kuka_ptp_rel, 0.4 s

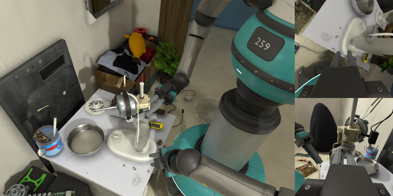R joints -35 45 -35 84 34 56 -8, 217 -211 210, 90 43 -7, 43 -90 -1, 15. L joints 12 24 -68 91 33 -41 50, 238 -75 106, 12 -56 -82, -13 -83 54, 20. Torso joints 13. Camera 431 223 752, -32 -64 -70, -92 40 6

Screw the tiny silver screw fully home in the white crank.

R: PTP_REL {A1 -2.24, A2 -3.43, A3 2.56, A4 2.13, A5 3.15, A6 -1.58, A7 -4.38}
R: GRIP(0.0)
